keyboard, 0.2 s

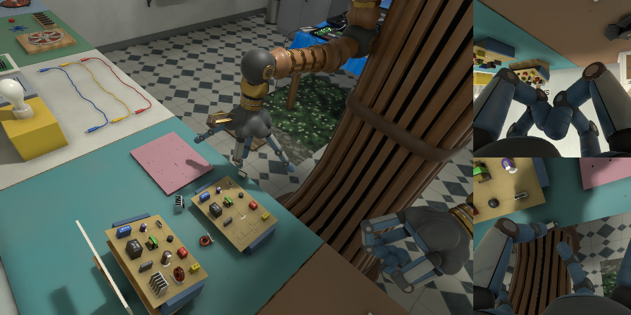R 53 577 580, -6 99 -9, 33 11 94, 28, tips 0 -24 179, 147 0 157, 0 24 179, -146 0 158. L 281 513 226, -76 63 -17, 59 54 -60, 0, tips 0 6 97, 5 -5 108, 0 -13 126, -9 4 120. Base. Camera 652, 4 70 71, 100 -6 0

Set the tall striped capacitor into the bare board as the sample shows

R> d3 f8 s6 e5 L> index 3 -1 -1 middle 0 1 -1 ring -1 0 0
